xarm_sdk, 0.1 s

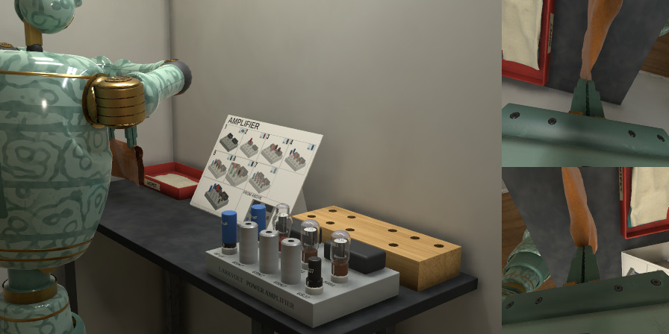R 525 64 190, 5 -2 -100, 91 -41 6, 2. L 585 191 190, 5 -4 -100, -91 41 -6, 2. Base. Camera -1175 -1176 624, 87 43 -24, 44 -90 0
right.set_servo_cartesian([525.1, 64.1, 190.0, 176.8, -0.1, 65.9])
right.set_gripper_position(12)
left.set_servo_cartesian([584.7, 191.1, 190.3, -176.4, -0.7, -114.0])
left.set_gripper_position(14)
base.move(0.0, 0.0, 0.0)

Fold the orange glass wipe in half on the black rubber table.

right.set_servo_cartesian([523.7, 64.5, 190.8, 176.8, -0.1, 65.9])
right.set_gripper_position(26)
left.set_servo_cartesian([583.6, 191.4, 191.4, -176.3, -0.7, -114.0])
left.set_gripper_position(26)
